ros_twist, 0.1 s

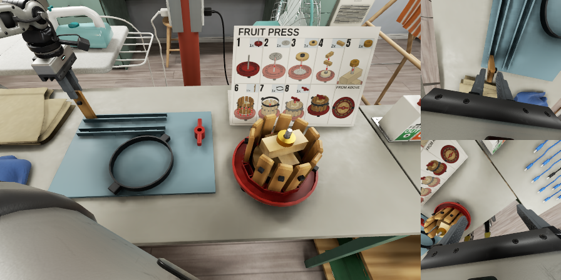R 562 -273 301, 0 0 -100, 0 -100 0, 110. L 377 612 134, -1 0 -100, -88 -47 1, 24. Base. Head 26 52. Camera 108 33 522, 56 27 -78, 43 -90 0

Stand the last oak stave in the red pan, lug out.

right_twist: {linear: {x: 0.000, y: 0.000, z: 0.000}, angular: {x: 0.00, y: 0.00, z: 0.00}}
right_gripper: {position: 0.110}
left_twist: {linear: {x: 0.003, y: 0.002, z: -0.023}, angular: {x: 0.02, y: -0.02, z: 0.00}}
left_gripper: {position: 0.024}
cmd_vel: {linear: {x: 0.000, y: 0.000}, angular: {z: 0.00}}
head: {pan: 0.00, tilt: 0.00}
